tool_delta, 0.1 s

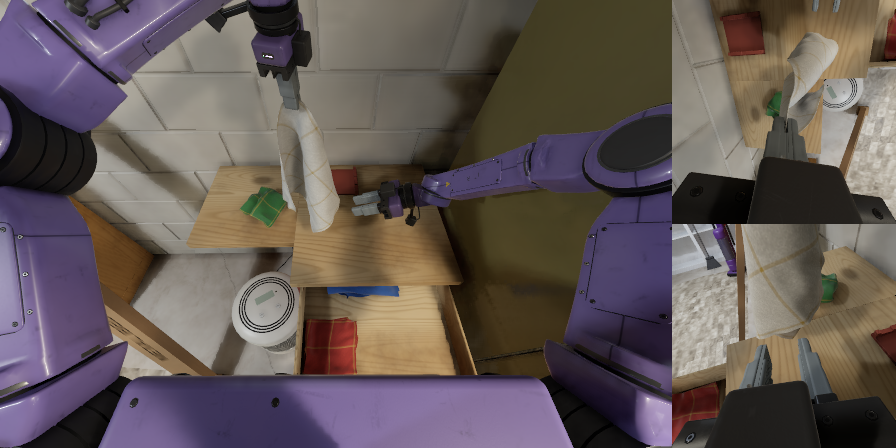R 62 490 416, -90 42 12, 14 0 99, 31. L -86 217 455, 0 98 21, -25 21 -95, 2. Base. Head 0 54. Camera 1530, 0 81 58, 100 0 0

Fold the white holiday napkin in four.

R504493505498500501500 L500498501500500476498 E500499
